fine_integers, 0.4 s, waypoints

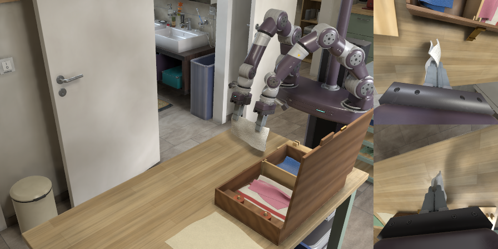R 447 -195 140, 23 -1 -97, -97 4 -23, 6. L 454 -57 140, 24 -2 -97, 97 -5 24, 5. Base. Camera 1706 788 953, -61 -64 -47, -73 69 0
44734,-19528,14004,-20560,21494,-2492,601,45442,-5736,14002,21352,20358,2374,522,0,0,0

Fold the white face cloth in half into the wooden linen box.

46198,-15744,17479,-20044,20754,-3449,556,46708,-1841,17466,20629,19978,3392,0,-2,-3,-2
